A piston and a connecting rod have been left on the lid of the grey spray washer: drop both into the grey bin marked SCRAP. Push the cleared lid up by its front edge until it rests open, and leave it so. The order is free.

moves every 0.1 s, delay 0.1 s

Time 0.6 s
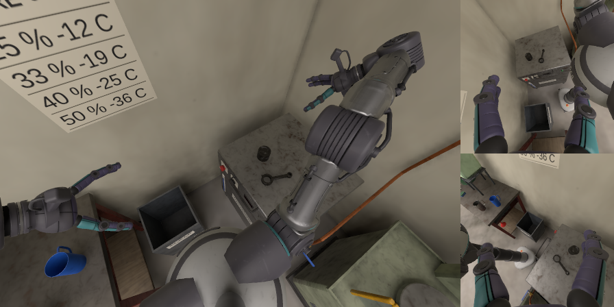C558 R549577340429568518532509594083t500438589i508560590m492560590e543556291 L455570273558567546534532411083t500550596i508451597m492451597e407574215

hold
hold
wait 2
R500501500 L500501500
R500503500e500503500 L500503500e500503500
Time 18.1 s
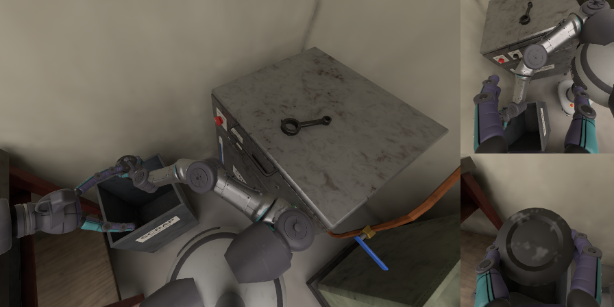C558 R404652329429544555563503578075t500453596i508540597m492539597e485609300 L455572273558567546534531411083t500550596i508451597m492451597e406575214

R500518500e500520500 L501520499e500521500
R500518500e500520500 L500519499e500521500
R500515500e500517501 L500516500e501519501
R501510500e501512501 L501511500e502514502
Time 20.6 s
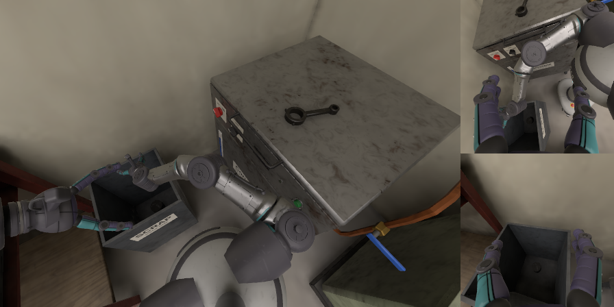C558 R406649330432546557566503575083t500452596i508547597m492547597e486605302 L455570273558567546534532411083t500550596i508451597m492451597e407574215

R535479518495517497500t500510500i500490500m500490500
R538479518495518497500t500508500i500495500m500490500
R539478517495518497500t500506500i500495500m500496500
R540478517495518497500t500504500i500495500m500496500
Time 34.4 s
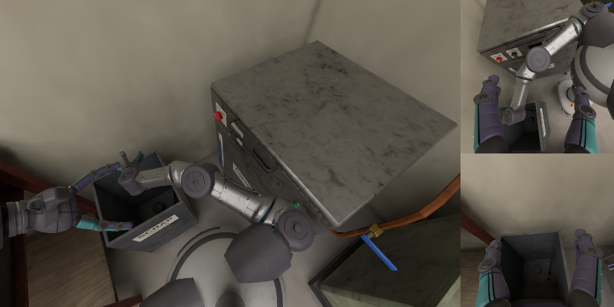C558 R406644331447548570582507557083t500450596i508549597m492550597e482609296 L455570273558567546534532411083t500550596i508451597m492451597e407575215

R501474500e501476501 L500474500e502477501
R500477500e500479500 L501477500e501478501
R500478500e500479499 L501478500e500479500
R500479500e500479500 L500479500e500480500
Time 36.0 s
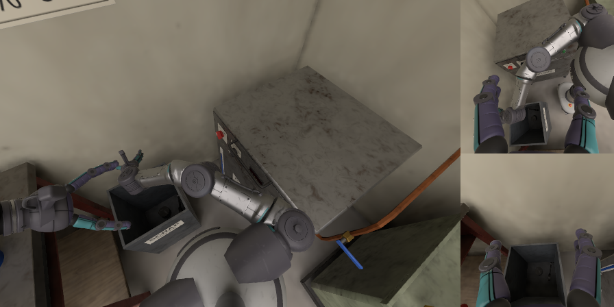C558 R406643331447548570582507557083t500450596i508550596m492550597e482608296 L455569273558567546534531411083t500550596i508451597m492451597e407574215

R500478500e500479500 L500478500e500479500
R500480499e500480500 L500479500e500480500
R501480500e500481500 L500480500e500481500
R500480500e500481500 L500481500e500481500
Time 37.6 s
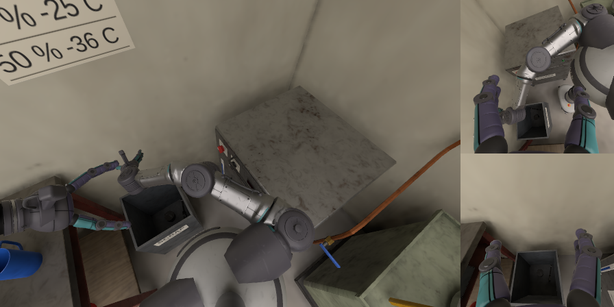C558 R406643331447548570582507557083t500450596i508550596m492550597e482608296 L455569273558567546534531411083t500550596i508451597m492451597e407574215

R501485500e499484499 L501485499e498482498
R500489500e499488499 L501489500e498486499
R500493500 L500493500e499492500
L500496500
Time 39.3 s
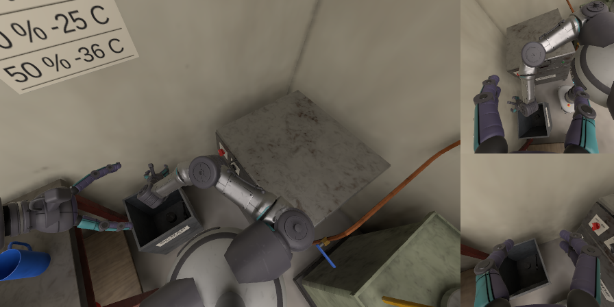C558 R430662328478556580597501525052t500467596i508530597m492530597e486608303 L455571273558567546534532411083t500550596i508451597m492451597e407574215

R542529493501516498500t500506500i500495500m500495500
R542529493501516498500t500508500m500496500
R543529493501515498500t500501500i500496499m500496499
R543529493502514498500t500514497i500486497m500486497
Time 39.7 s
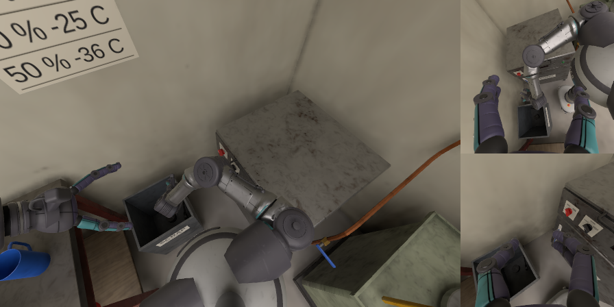C558 R449674325500556583600498502038t500474596i508523597m492523597e488614305 L455570273558567546534532411083t500550596i508451597m492451597e407574215

R543529494502513498500t500502500i500499500m500499500
R543528495502513499500t500507499i500497500m500497500
R544528495503513499500t500497501i500506501m500506501
R544527495503512499500
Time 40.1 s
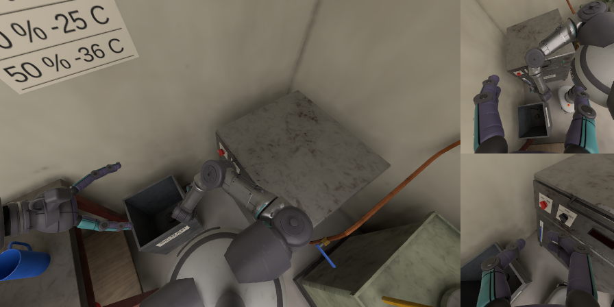C558 R468687323517554583598496482026t500480595i508517596m492517596e492623307 L455570273558567546534532411083t500550596i508451597m492451597e407574215

R544527495503511499500
R545527495503511500500
R545526495504511500500
R545525495504510499500
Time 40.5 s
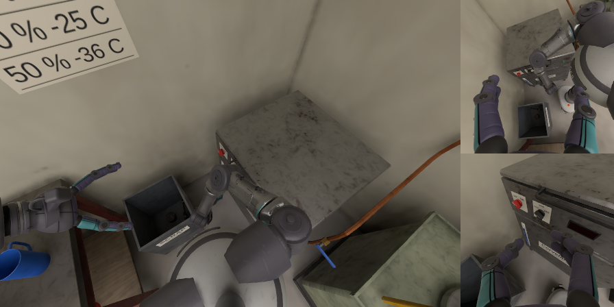C558 R487699321532549581594496466031t500478596i508521596m492521597e498633308 L455570273558567546534532411083t500550596i508451597m492451597e407574215

R545525496503510499500
R544523496503509500500
R542521496503509500500
R537518496503507500500
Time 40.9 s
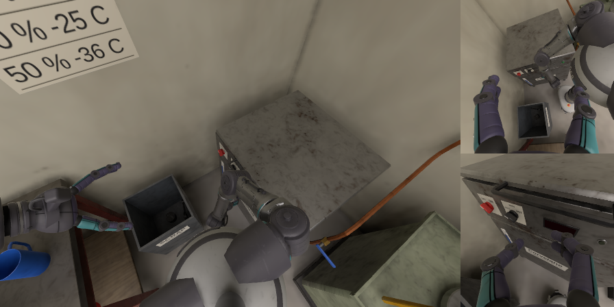C558 R506709319544545578588498452032t500478596i508521596m492521597e506642307 L455570273558567546534532411083t500550596i508451597m492451597e407574215

R530514496502506500500
R523510497501504500500
R516507498501503500500
R508504499
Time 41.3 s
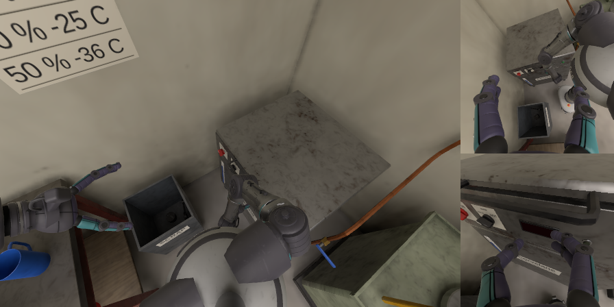C558 R520716317551543575583499444032t500478596i508521596m492521597e512648306 L455570273558567546534532411083t500550596i508451597m492451597e407574215

hold
R500500500
hold
R501500501
R505503506
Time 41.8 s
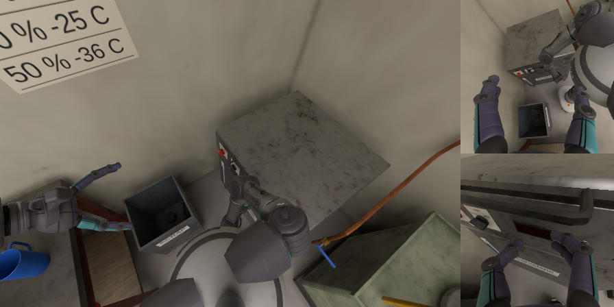C558 R522717317552542575582500443032t500478596i508521596m492521597e513649306 L455570273558567546534532411083t500550596i508451597m492451597e407574215

R509505511
R512505514
R513504516
R511503514
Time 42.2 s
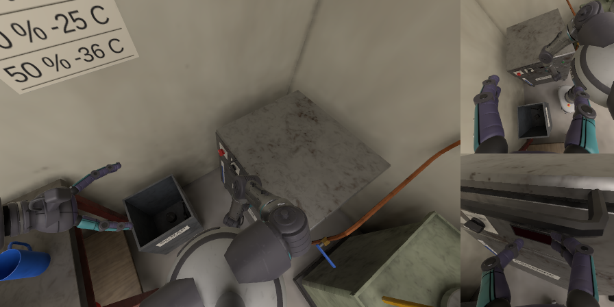C558 R525718321552542575582499443032t500478596i508521596m492521597e515649307 L455570273558567546534532411083t500550596i508451597m492451597e407574215

R509501510
R505500505
hold
hold
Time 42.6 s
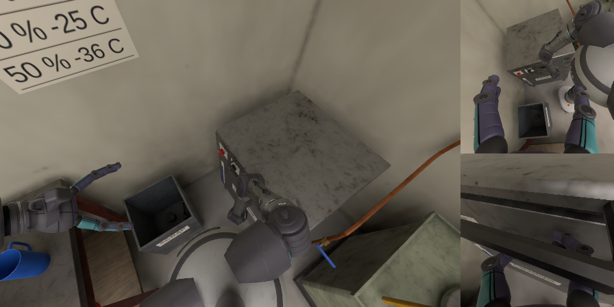C558 R529719325552542575582500443032t500478596i508521596m492521597e518649308 L455570273558567546534532411083t500550596i508451597m492451597e407574215

hold
R500498500 L500498500
R500494500e500494500 L500495500e500495500
R500489500e500489500 L500489500e500489499
R500484500e500484499 L500484499e500483499
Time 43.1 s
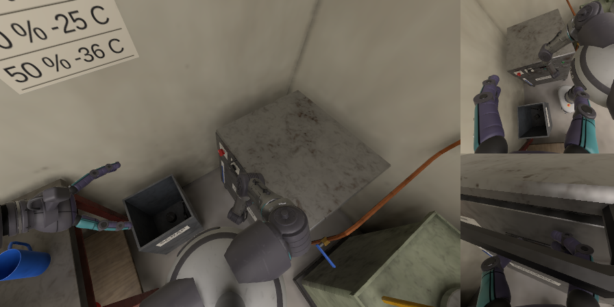C558 R529719325552542575582500443032t500478596i508521596m492521597e518648308 L455570273558567546534531411083t500550596i508451597m492451597e407574215

R500476500500500500500e500477503 L500479499e500480500
R500470500e501470508 L500474498e501477501
R500470500e501470508 L500475498e501477501
R500472500i500502500e501471507 L501476499e501478500
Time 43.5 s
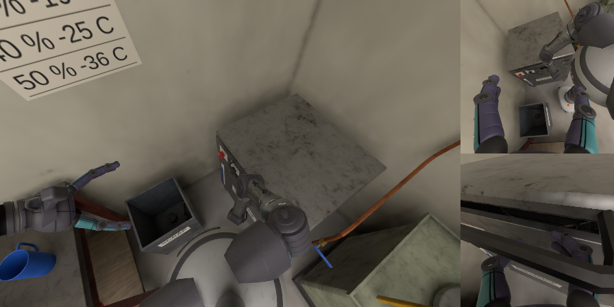C558 R529719325552540576582501443031t500478596i508520596m492521597e518649307 L455569273558568546534531411083t500550596i508451597m492451597e407573215

R500475500e501474505 L500479499e500479500
R500476499i500503501e501474505 L500480498e499480500
R499475499e500473505 L500479498e499480500
R499475499e500472506 L499478499e500479500
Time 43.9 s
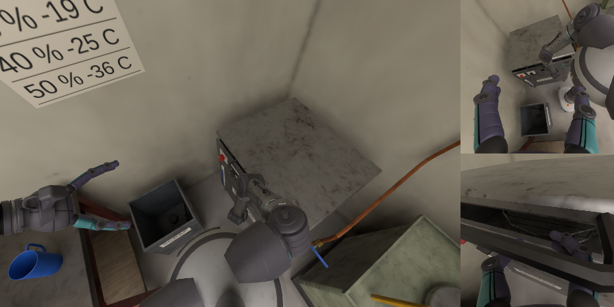C558 R529718325552540576582502443032t500478596i508521597m492521597e518649308 L455569273558568546534531411083t500550596i508451597m492451597e407573215

R499476498i500502500e500474505 L499480499e500479499
R499476498e500474505 L500480498e500479499
R499475499e500473506 L500479498e500479500
R499475499e501473506 L500478498e500479501
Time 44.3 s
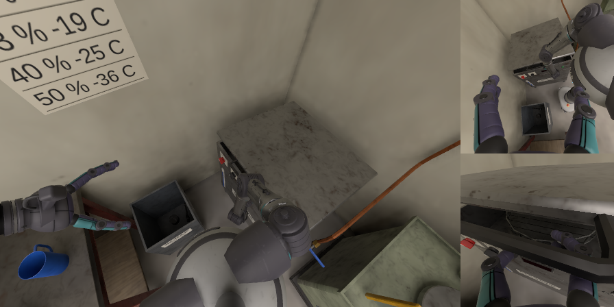C558 R529718325551540576582502443032t500478596i508522597m492521597e518649307 L455569273558568546534531411083t500550596i508451597m492451597e407573214

R499476498i500501499e501474505 L500479499e500479500
R499476498e500474504 L499480499e499480500
R499475498i500502499e500473505 L499479498e500479500
R499474498e500473506 L500478498e500479500
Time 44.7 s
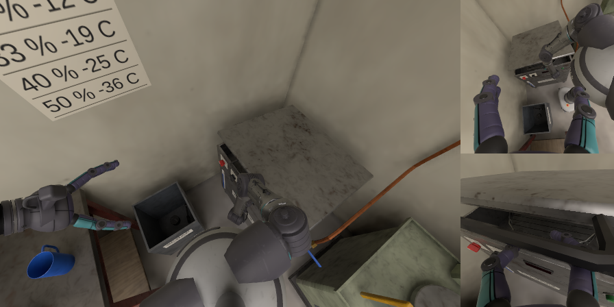C558 R529718325551540576582502443031t500478596i508520597m492521597e518649308 L455569273558568546534531411083t500550596i508451597m492451597e407573215

R500476499e500474505 L500480498e500480500
R500478499i500504500e500476504 L500481498e499481499
R499480498e500478501 L500484498e499482499
R499485498e500482500 L499488498e498486499
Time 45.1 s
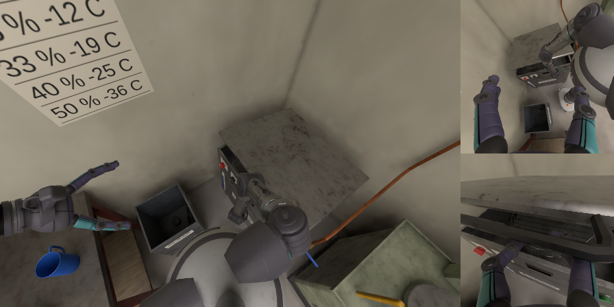C558 R529719325551540576582502443031t500478596i508520596m492521597e518649308 L455569273558568546534531411083t500550596i508451597m492451597e407573214

R499491498i500505500 Le499493499
hold
L500499499
Ri500505500
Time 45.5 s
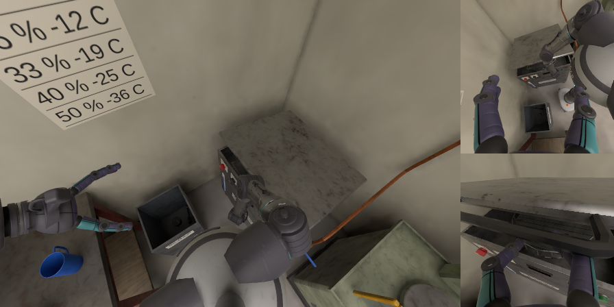C558 R529720325551541576582502443031t500478596i508520597m492521597e518650307 L455571273558567546534531411083t500550596i508451597m492451597e407574214

L500499498
hold
R505499492497502499500
R513503484498503500500
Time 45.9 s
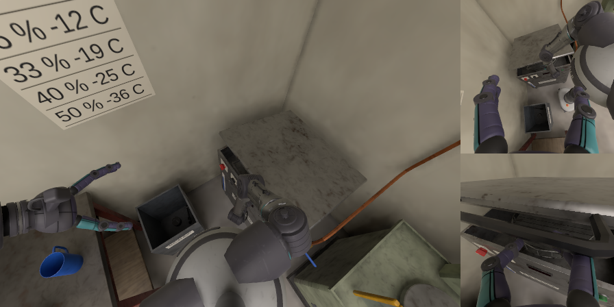C558 R529720325551541576582502443032t500478596i508521597m492521597e518650307 L455570273558567546534531411083t500550596i508451597m492451597e407574214

R524507473497505501500i500505500
R532511467496507502500
R536513463496508503500i500498500
R538512462496508503500i500497500
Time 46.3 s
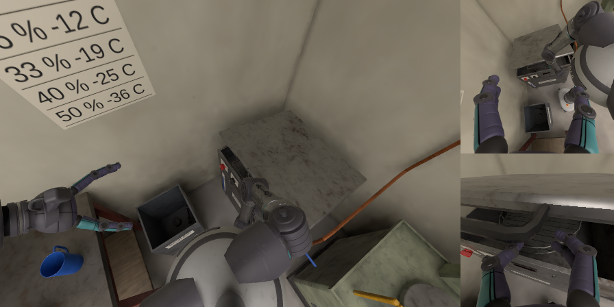C558 R540723314557544570577502436034t500478596i508525597m492521597e522653306 L455570273558567546534532411083t500550596i508451597m492451597e407574215

R538510461496508502500i500497500
R538508462496508502500i500498500
R537506464496507503500
R533505467497506503500
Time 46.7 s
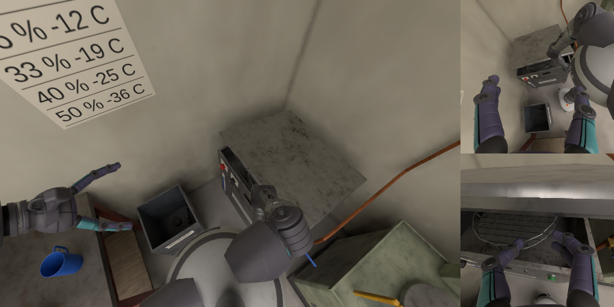C558 R556728298562550560569501428032t500478596i508522597m492521597e530658301 L455570273558567546534532411083t500550596i508451597m492451597e407574215

R527504474498505502500
R521502480498504501500
R514494489499503500500
R509486498500502498500
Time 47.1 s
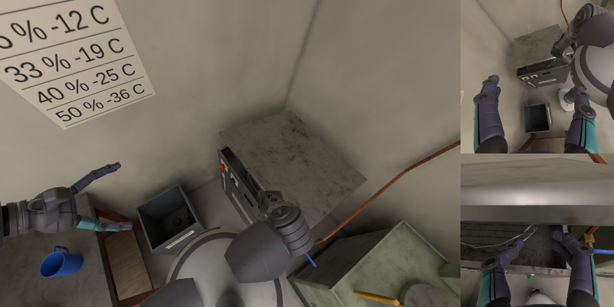C558 R567729287565553554564500423032t500478596i508522597m492521597e536661296 L455570273558567546534532411083t500550596i508451597m492451597e407574215

R507479504501501497500
R507474505502501497500
R511468507502501495500
R513463508501500495500
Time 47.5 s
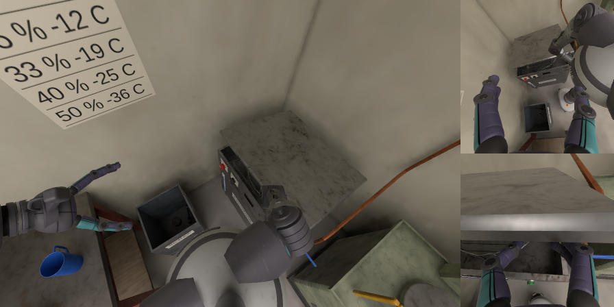C558 R569721288568550554562501421032t500478596i508521597m492521597e538658301 L455570273558567546534532411083t500550596i508451597m492451597e407574215

R514459509500501495500
R515456510500501495500
R516452511499501495500
R518449511499502494500e511466524
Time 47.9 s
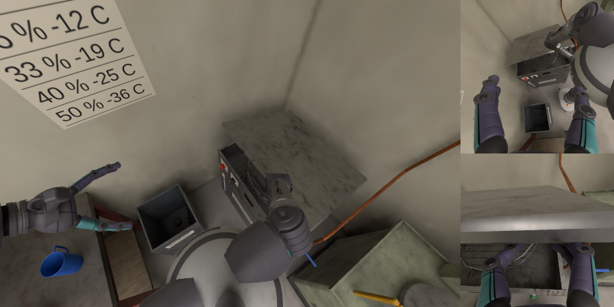C558 R574705291572544554559501419032t500478596i508522597m492521597e542650309 L455570273558567546534532411083t500550596i508451597m492451597e407574215

R520447513500502494500e505464523
R521446514501502493500i500499500e499463523
R523446515502503491500e501462520
R524446515503503489500i500498500
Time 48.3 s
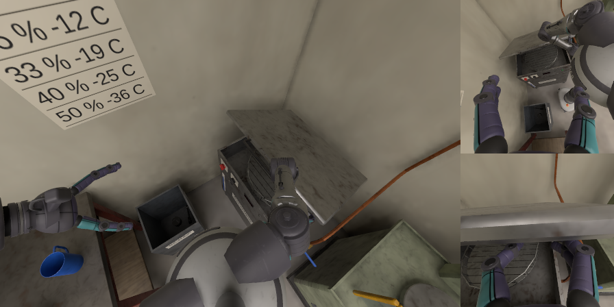C558 R581685296577537551555500417033t500478596i508523597m492521597e545637317 L455570273558567546534532411083t500550596i508451597m492451597e407574214

R526447515504501488500i500497500
R527448516505501487500
R528449517506501487500
R530450518506500487500e494468506
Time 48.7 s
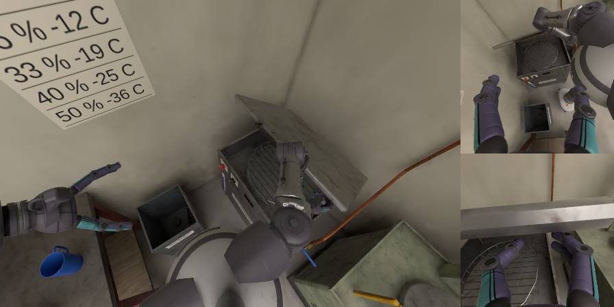C558 R592665303583523551552500415032t500478596i508522597m492521597e548621323 L455570273558567546534532411083t500550596i508451597m492451597e407574214

R532452520505499488500i500498500
R533453522505499490500e494469502 Le500500501
R535455523504500491500
R537456524503500492500
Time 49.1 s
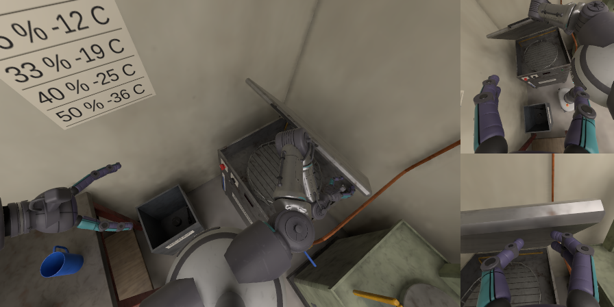C558 R604647310585509551551501414031t500478596i508520596m492521597e547608324 L455571273558567546534532411083t500550596i508451597m492451597e407574215

R538457526502499494500
R539458527502499495500i500501502
R540459528501499495500i500502503
R541460529501499496500
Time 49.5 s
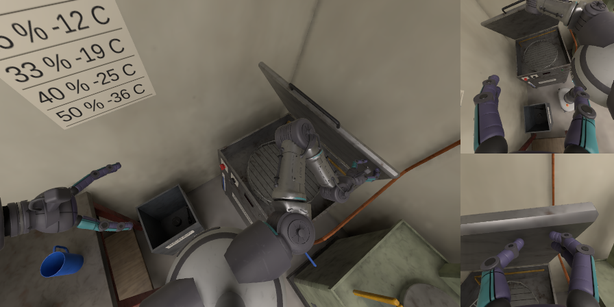C558 R619631319586501550550501414031t500478596i508519594m492521597e545599324 L455571273558567546534532411083t500550596i508451597m492451597e407574215

R542462530i500503504e509492496
R543464530500499498500i500504504
R544466531i500505504
R545467532500499498500i500506504
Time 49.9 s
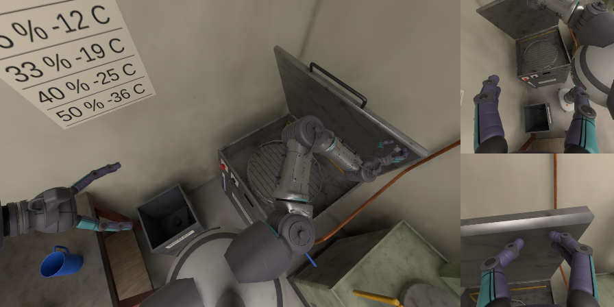C558 R635617330587499550550502413030t500478596i508518595m492521597e549595322 L455570273558567546534532411083t500550596i508451597m492451597e408574215

R546469532i500507504e531493486
R546472532499499498500
R544476530i500508503
R540479527500498497500i500508503
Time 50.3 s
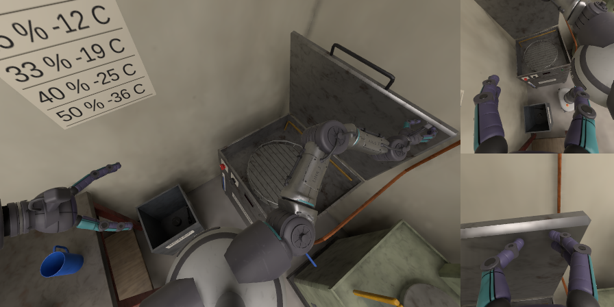C558 R653606341587498549549501413031t500478596i508519597m492521597e561593317 L455570273558567546534532411083t500550596i508451597m492451597e408574215

R534482523501496497500i500509503
R528485519501496497500
R523485513501497497500
R515491510i500509502
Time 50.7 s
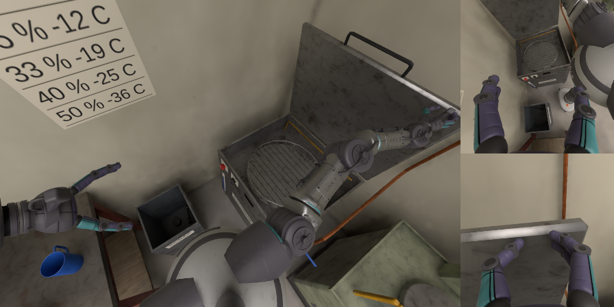C558 R665599348585494552552501414031t500478596i508519597m492521597e576598308 L455570273558567546534532411083t500550596i508451597m492451597e408574215

R506501509499498499500i500510502e523519473
Ri500511502
R502504505
hold
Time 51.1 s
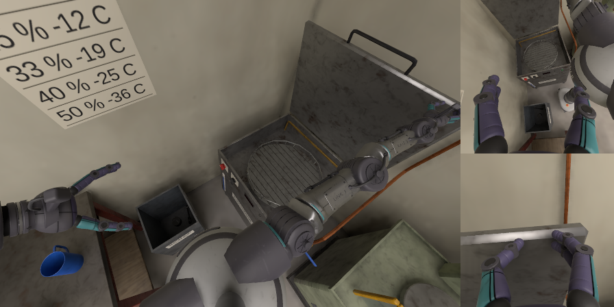C558 R668597350585493552553500415033t500478596i508523597m492521597e585605299 L455570273558567546534532411083t500550596i508451597m492451597e408574215

hold
R503501499500500501500t500498500i500507502m500501500e490488514
R497507499499500503500t500495500i500511501m500505500e476480528
R486517500497500505500t500491500i500517500m500508500e468475531
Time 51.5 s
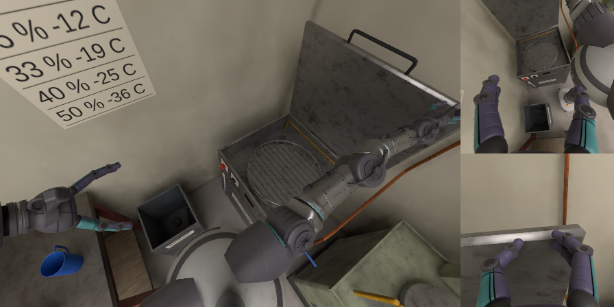C558 R667597349585493552552501414035t500477596i508525598m492522597e583603300 L455570273558567546534532411083t500550596i508451597m492451597e407574215

R477519496497501505500t500490500m500511500e468476526
R469517491497501505500t500489500i500506498m500512500e467476521
R467517487497501505500t500489500i500504499m500512500e467481518
R468517487497501505500t500489500i500506500m500512500
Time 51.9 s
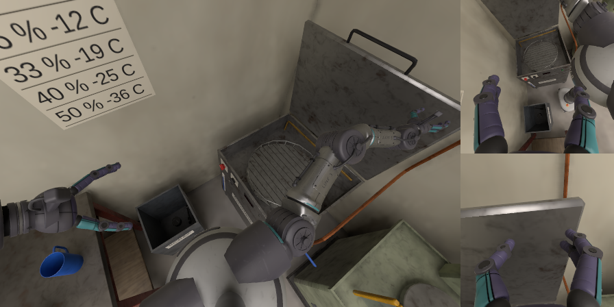C558 R657605347586501551551501414060t500465596i508538597m492534597e569593312 L455570273558567546534531411083t500550596i508451597m492451597e407574215

R471517488498500504500t500489500i500509500m500511500
R475514489498500503500t500491500i500509500m500510500
R478510490t500494500i500505500
R483506492499500502500
